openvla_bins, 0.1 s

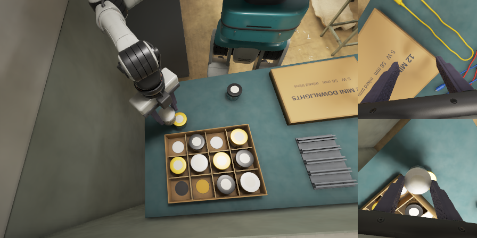R -40 -16 553, 15 37 92, 69 -70 17, 56. L 664 -128 514, 14 37 92, 79 51 -33, 80. Base. Camera 1425, -14 -37 -92

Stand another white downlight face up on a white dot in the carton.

131 135 125 128 128 127 94 148 119 128 127 126 127 159 128 128 128
